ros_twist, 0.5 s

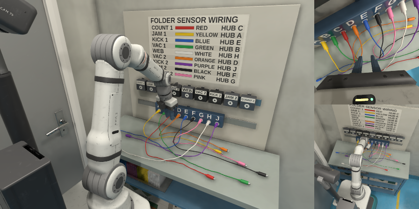R 546 52 172, 23 -4 -97, -24 -97 -2, 24. Base. Camera -228 -434 671, 73 53 -43, 58 -82 -3

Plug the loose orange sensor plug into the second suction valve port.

twist: {linear: {x: -0.118, y: -0.161, z: -0.004}, angular: {x: 0.12, y: 0.20, z: -0.66}}
gripper: {position: 0.024}
cmd_vel: {linear: {x: 0.000, y: 0.000}, angular: {z: 0.000}}
